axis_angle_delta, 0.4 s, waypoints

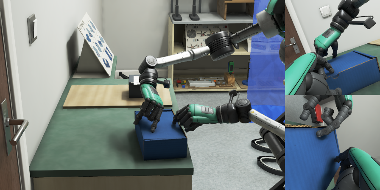R 575 23 76, 42 35 -84, -56 82 6, 54, tips 11 2 125, 12 98 126, 6 44 67, -10 40 59, -21 40 53. L 447 -1 63, 57 -34 -75, -81 -10 -58, 24, tips 15 -20 124, 15 -74 125, 6 -44 74, -10 -40 66, -21 -39 59. Base. Camera 593 1364 682, -1 -94 -35, -100 1 -1

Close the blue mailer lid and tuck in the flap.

right position: 0.4 -0.4 -0.6; rotation: 0.56 0.57 0.60 3.4; gripper: 4.9; thumb: 0.4 -0.2 0.1; index: 0.3 -0.3 0.1; middle: 0.0 0.0 0.1; ring: 0.0 0.1 0.1; little: 0.0 0.1 0.1
left position: 0.1 0.1 0.5; rotation: 0.23 0.97 0.09 0.4; gripper: 2.0; thumb: 0.0 -0.4 0.0; index: 0.0 -0.1 0.0; middle: 0.0 0.0 -0.1; ring: 0.0 0.0 0.0; little: 0.0 0.0 0.0
base: 0.0 0.0 0.0
